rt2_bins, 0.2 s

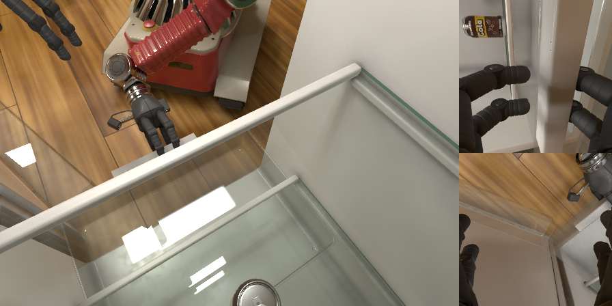R 545 -111 429, 0 0 -100, 0 100 0, 126, tips 18 -74 147, 18 74 147, -18 74 147, -18 -74 147. L 581 118 200, 69 68 -24, -17 -18 -97, 15, tips 18 18 130, 18 -13 129, -18 -13 129, -18 16 130. Camera 868 294 733, -52 -8 -85, -22 97 4

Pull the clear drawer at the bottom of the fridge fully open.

0 128 128 128 128 128 128 0 128 128 128 128 128 128 128 128 128 128 128 128 124 125 128 128 128 128 221 128 128 128 128 128 128 128 126 128 128 129 129
